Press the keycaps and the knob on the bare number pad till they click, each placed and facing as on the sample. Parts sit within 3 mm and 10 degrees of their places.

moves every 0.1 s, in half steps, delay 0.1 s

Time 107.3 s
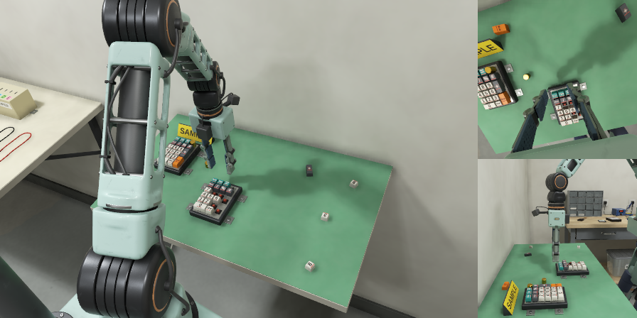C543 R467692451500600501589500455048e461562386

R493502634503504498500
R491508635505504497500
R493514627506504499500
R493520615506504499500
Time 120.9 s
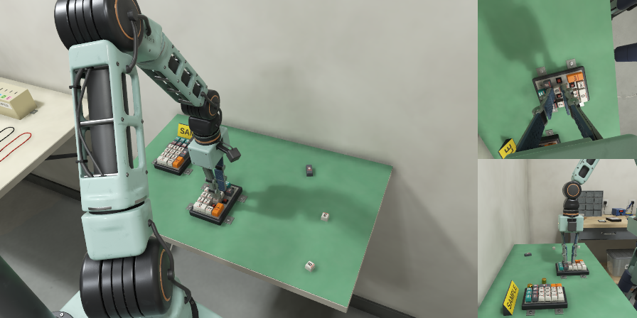C543 R466699431500600500457500410021e447558383

R500492500500500500479
hold
hold
R500500500
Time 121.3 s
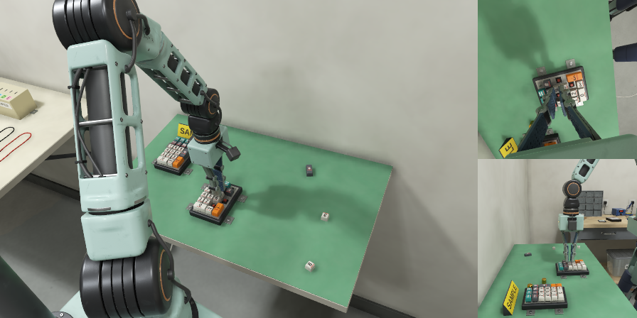C543 R466698431500600500457500410004e446557382

R500502500
R500510500
R500520500
R500528500
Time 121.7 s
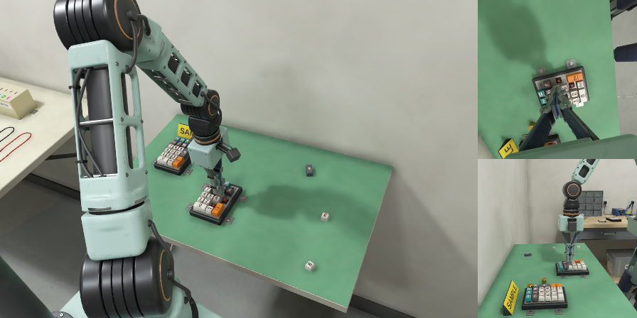C543 R466700431500600500457500410000e447558383

R500532500
R500532500
hold
hold
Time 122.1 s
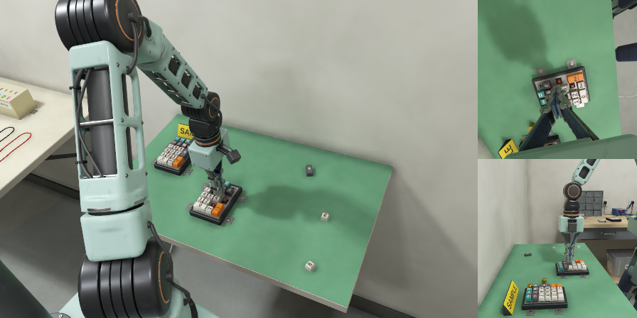C543 R466700431500600501457501410000e447559384

R500512500498500501540
R505490501498498501540
R520476507500496500540
R538468513500494500538
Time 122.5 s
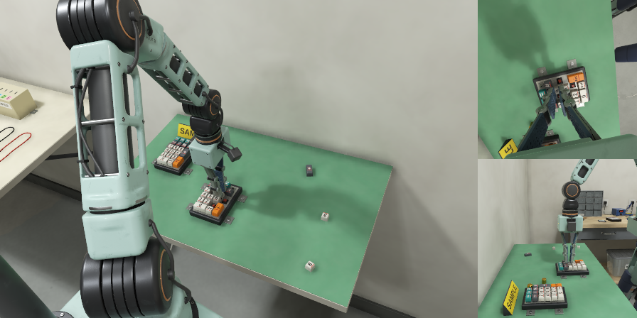C543 R467699432500600500458500409018e447558383

R564476523500488500500
R592486534500482500500
R612496541500478500500
R619504544500476500500
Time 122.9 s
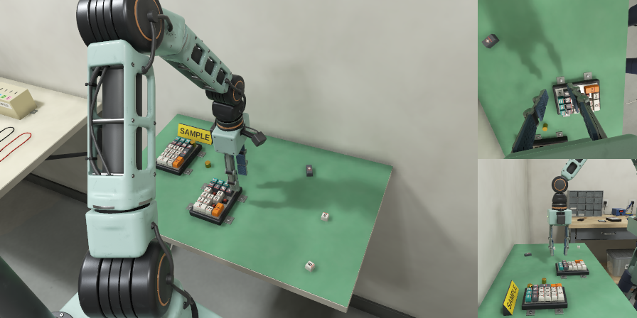C543 R482694437500600500467500406048e454559384

R624510546501476497500
R627514546501476497500
R619518544502476499500
R609520540502478499500
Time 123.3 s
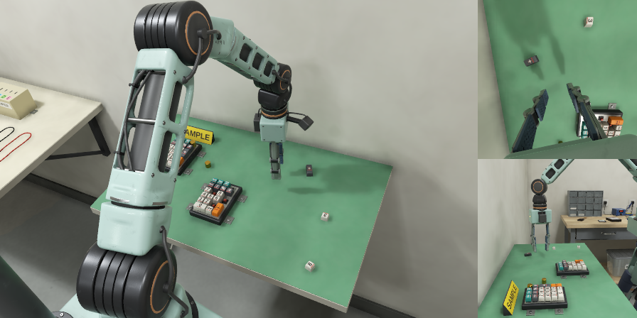C543 R509696447500600499485499401048e469569391

R595520535502482499500
R572518528502486499500
R540516516
R518512508502496499500
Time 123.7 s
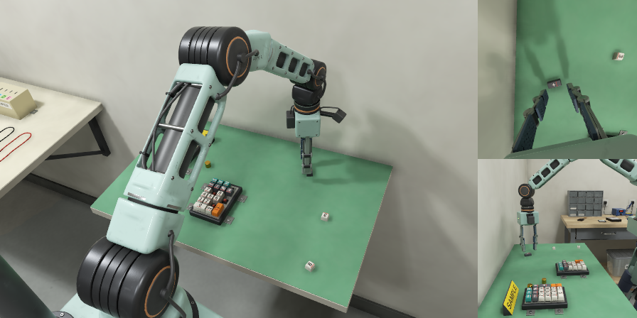C543 R527701454500600500497500400048e482581395

R504508502
hold
hold
hold
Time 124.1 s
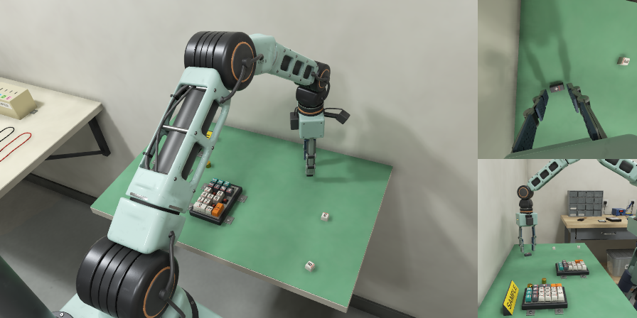C543 R528702455500600500498500400048e484584396

R500510500499502498500
R500518500
R500518500500502500500
R501512502500502500483
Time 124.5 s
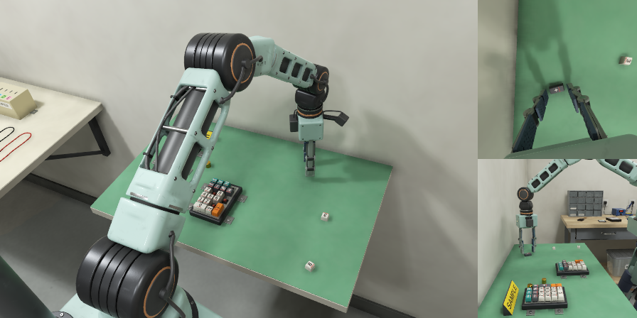C543 R528704455500600499498499400048e484585396

hold
hold
hold
hold
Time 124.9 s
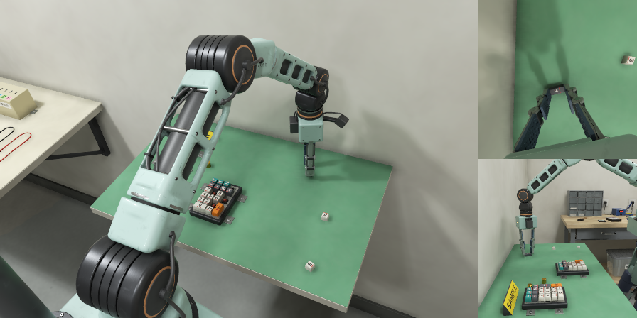C543 R528705455500600499497499400034e484586397

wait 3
R499498498
R494490497
R484482493502502499500
R458474480502508499500
R430470467501512502500
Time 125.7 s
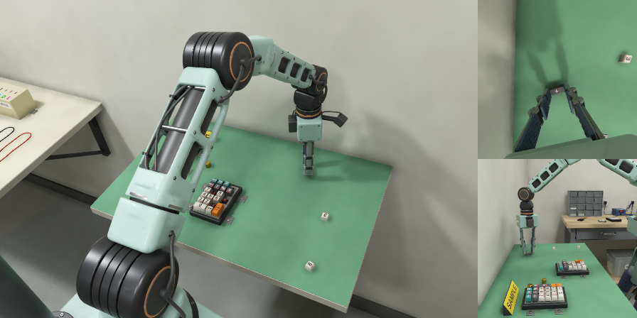C543 R527703454501600500496500400034e483583396

R403468457498518501500
R387470450498524501500
R380474445498526501500
R378476442498528501500
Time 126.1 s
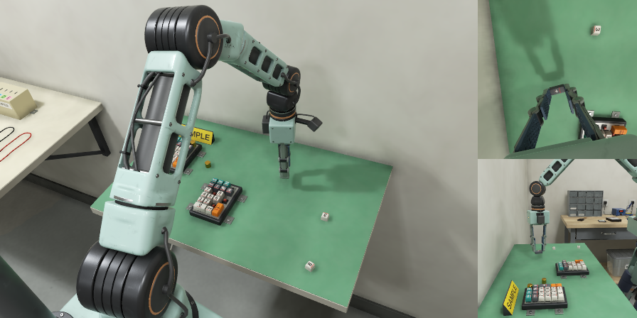C543 R508697445501600500483501401034e470569390

R379484443498528501500
R383492446499526503500
R396500452499520503500
R418506462498514501500
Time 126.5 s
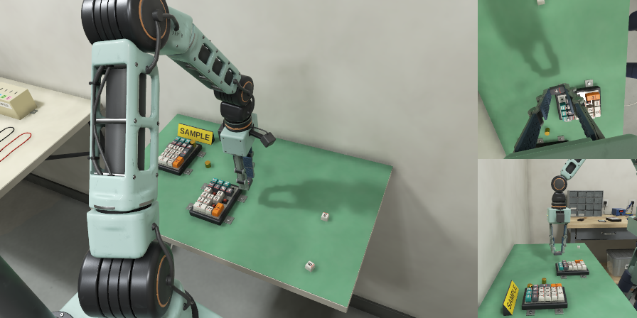C543 R481693433500600501464501407034e455557381

R447512477498510501500
R472512488
R491508496
hold
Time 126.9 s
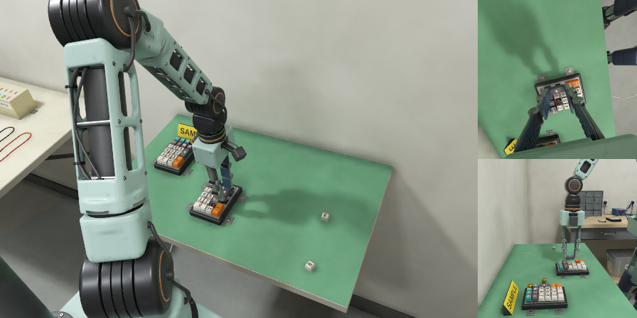C543 R469695427501600501456501410034e448554378

hold
hold
R500508500
R500516500
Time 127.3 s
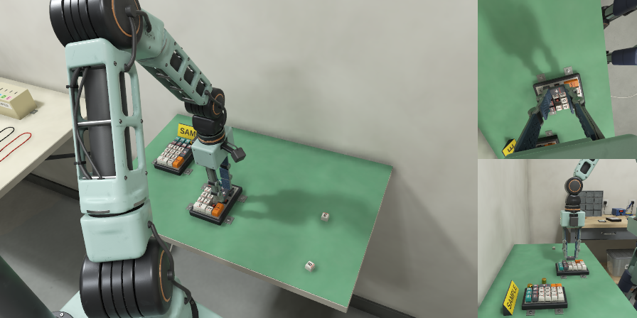C543 R469695427500600500457500410034e448555379

R500518500
R500516500
hold
R500504500500500500506
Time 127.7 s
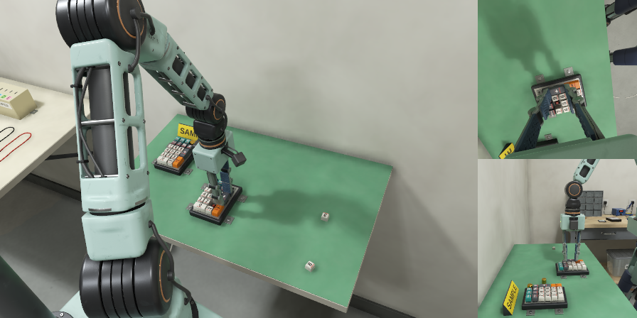C543 R469699427500600500457500410034e449556381

R500502500
hold
hold
R500500500
R500498500
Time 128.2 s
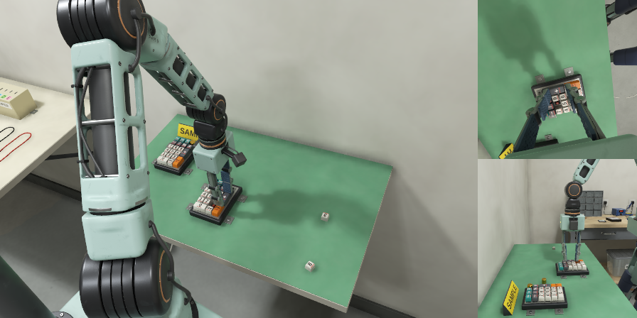C543 R469699427500600500457500410040e449557381

R500494500500500500460
R500494500
hold
hold
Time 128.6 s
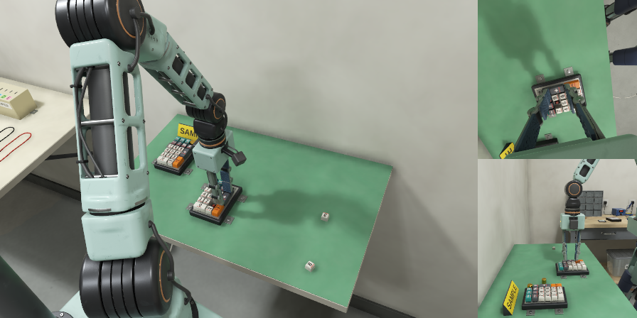C543 R469698427500600500457500410025e448556381

hold
hold
R500502500
R500510500
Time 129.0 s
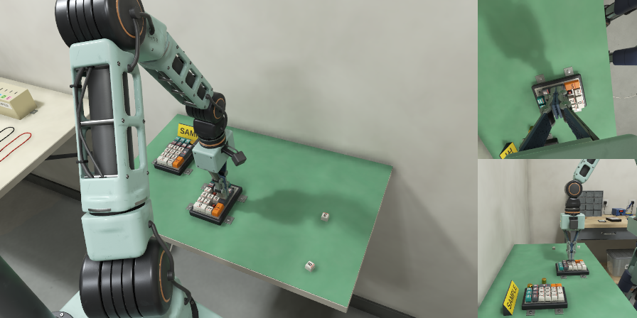C543 R469698427500600500457500410000e449556381

R500520500
R500528500
R500532500
R501534502
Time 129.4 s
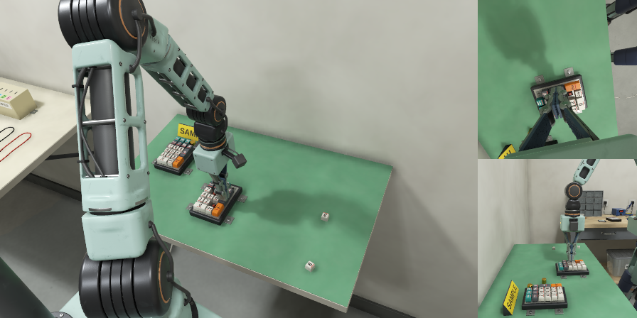C543 R469700427500600500456500410000e449557382

hold
hold
R503494501499500498523
R511458498
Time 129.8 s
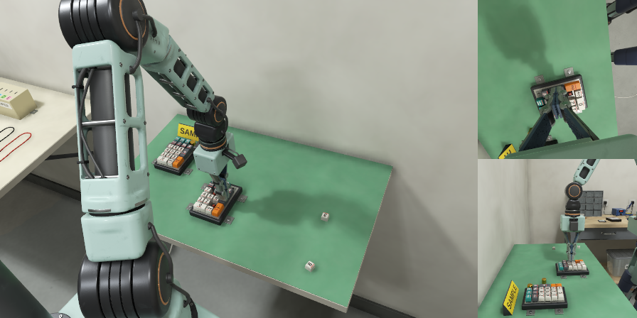C543 R469700427500600501456500410000e449557382

R534440491
R563446482
R598472477
R620490476498498501500
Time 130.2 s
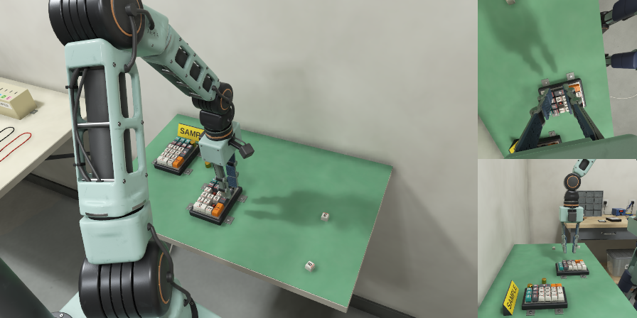C543 R476690425500600500456501410029e451552375

R631506470
R632518472
R629528471
R631534470
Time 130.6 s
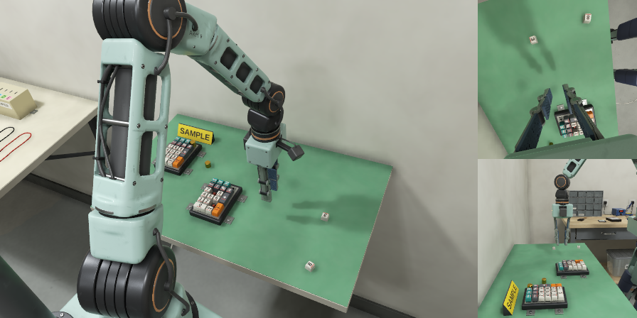C543 R503691420499600500457499410029e465555376

R618536473501498497500
R604534476
R568530486
R535526493
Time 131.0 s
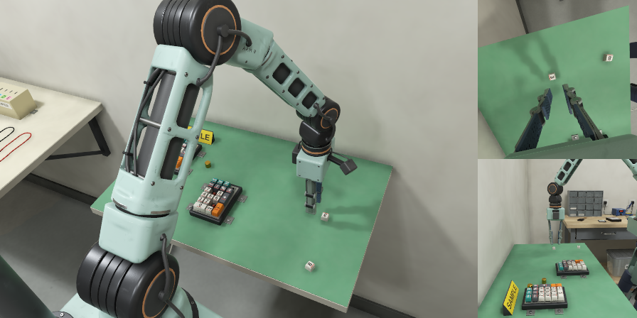C543 R529698414499600500458499409029e482563379

R511514498
hold
hold
R499510498
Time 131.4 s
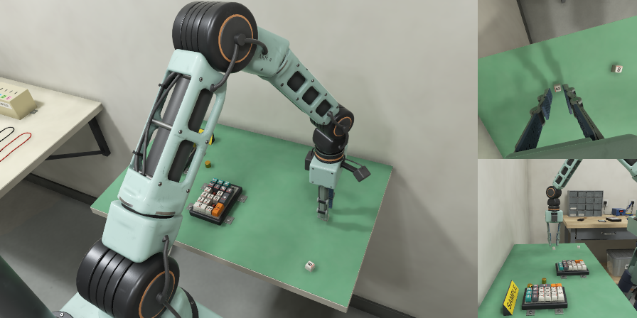C543 R533702413500600500458500409029e485566380

R497520499500502500500
R498520501
R501512502500500500483
R500506500
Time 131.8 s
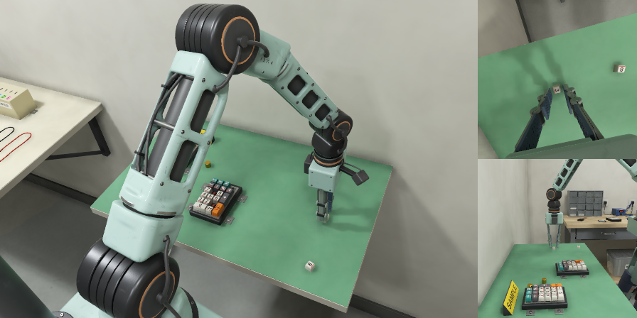C543 R533705413500600500457500410029e486567381

hold
hold
hold
hold
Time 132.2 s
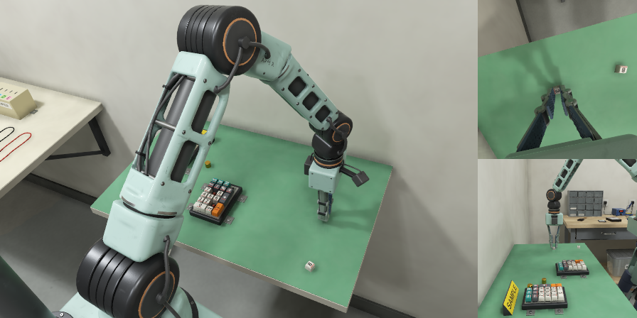C543 R533706413500600500458500409015e486568382

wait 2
R500498500500498500500
R497492502500482500500
R489484502500460500500
R471478503500430500500
R450476506500406500500
